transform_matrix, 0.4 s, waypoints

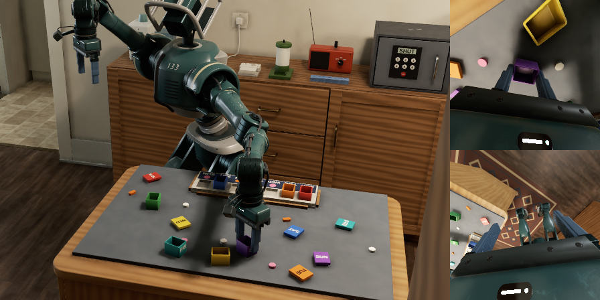R 415 31 296, 0 0 -100, 0 -100 0, 110. L 295 775 40, -1 0 -100, 12 -99 -1, 46. Base. Camera 1060 1808 905, -50 -75 -43, -84 54 3
right matrix: 1.000 0.000 0.000 0.415 0.000 -1.000 0.000 0.031 0.000 0.000 -1.000 0.296; gripper: 0.110
left matrix: 0.992 0.123 -0.006 0.295 0.123 -0.992 0.005 0.775 -0.005 -0.006 -1.000 0.040; gripper: 0.046
base: 0.000 0.000 0.000

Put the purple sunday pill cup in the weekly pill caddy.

left matrix: 0.992 0.123 -0.006 0.295 0.123 -0.992 0.004 0.773 -0.006 -0.005 -1.000 0.055; gripper: 0.041
